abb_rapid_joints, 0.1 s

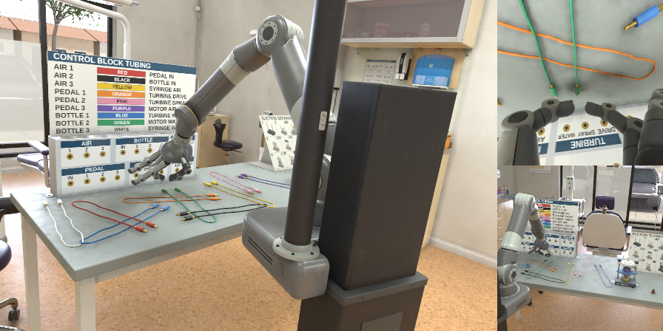R joints -9 30 15 105 -27 24 -65, 669 237 899, 40 16 -90, -14 98 11, 16, tips 0 -21 158, 30 123 158, 0 18 160, -30 122 160. Torso joints 691. Base. Camera -573 540 1283, 87 -44 -24, -43 -90 10
MoveAbsJ [-8.9,30.3,15.4,104.9,-27.1,24.4,-64.5], vmax, fine, tool0;
g_MoveTo 15.8;
Set_thumb [0.0,-21.1,157.5];
Set_index [30.3,123.2,158.4];
Set_middle [0.0,17.9,159.9];
Set_ring [-30.3,121.9,159.5];
Set_torso [691.4];
Set_base [0.0,0.0,0.0];

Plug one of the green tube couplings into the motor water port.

MoveAbsJ [-9.3,30.7,14.9,105.0,-27.2,23.5,-63.9], vmax, fine, tool0;
Set_thumb [0.0,-20.2,156.8];
Set_index [30.3,125.0,156.8];
Set_middle [0.0,18.2,160.0];
Set_ring [-30.3,125.3,156.3];
